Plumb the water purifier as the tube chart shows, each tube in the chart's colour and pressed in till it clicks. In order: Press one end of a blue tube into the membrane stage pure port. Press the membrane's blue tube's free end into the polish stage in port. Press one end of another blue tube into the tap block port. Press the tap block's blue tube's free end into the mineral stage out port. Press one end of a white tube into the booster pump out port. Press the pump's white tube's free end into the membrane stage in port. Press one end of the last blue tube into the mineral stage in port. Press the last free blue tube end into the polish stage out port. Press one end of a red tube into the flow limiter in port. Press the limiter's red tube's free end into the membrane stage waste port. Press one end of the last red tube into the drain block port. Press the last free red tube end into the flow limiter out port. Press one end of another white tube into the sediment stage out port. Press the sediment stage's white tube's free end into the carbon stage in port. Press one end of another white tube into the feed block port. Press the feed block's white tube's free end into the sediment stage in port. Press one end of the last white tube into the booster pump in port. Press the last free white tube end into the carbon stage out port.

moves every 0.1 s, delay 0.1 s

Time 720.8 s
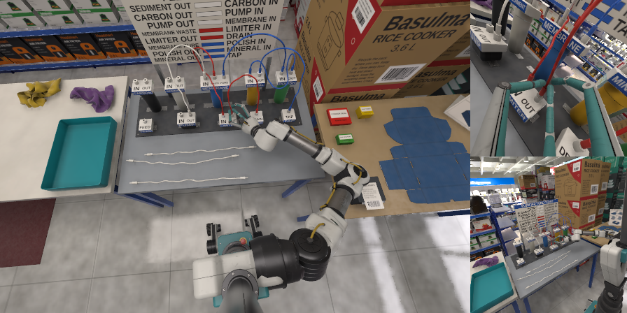C568 R492712400447533578583500556011t500485698i514506699m498505695e609682299

Rm493502502
hold
hold
R499500499
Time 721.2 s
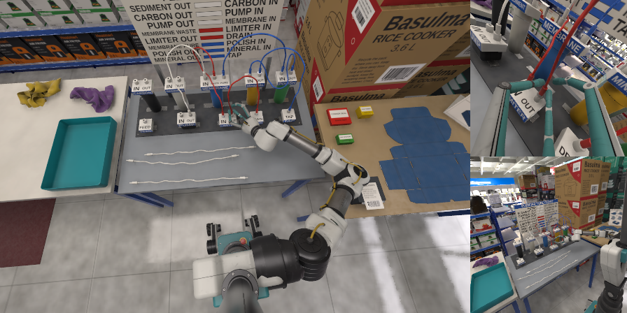C568 R493712400447532578583500556021t500484699i515508699m486509699e609682299

hold
Rm499500500
Ri500501500
Rt500499501
hold
Rt500504500i496498500m504498500
Rt500506500
Ri496497500m504498500
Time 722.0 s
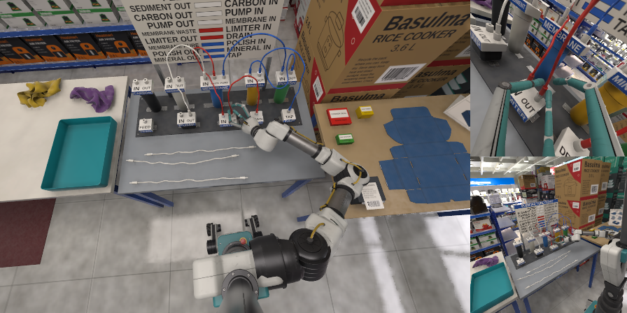C568 R493713400447533578583500556020t500484700i514508699m486509699e609682299

Rt500505500i496497500m500499500
Rt500506500i496497500m499499500
Rt500506500i496498500
Rt500507499i495498500
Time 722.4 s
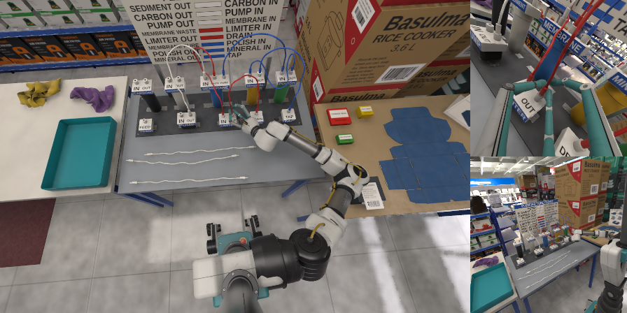C568 R492713400447533578583500556012t500489700i509505700m487509700e609682299

Rt500508499i495497500
Rt500503499i494496499
Ri493495499
Rt500512495i488492494m510493496
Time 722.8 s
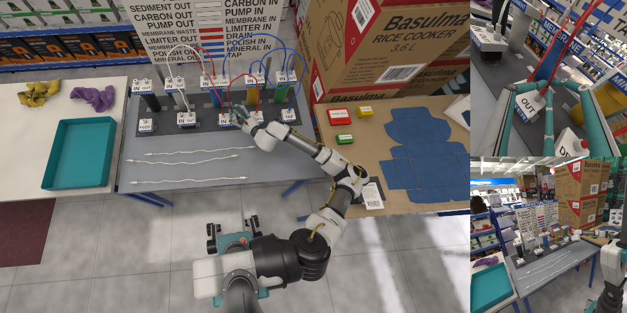C568 R492713400447532578583500556010t500491701i508506701m487509700e609682299

Rt500525490i474484486m524484489
hold
Rt500523491i476485487m517486492
Rm511489494
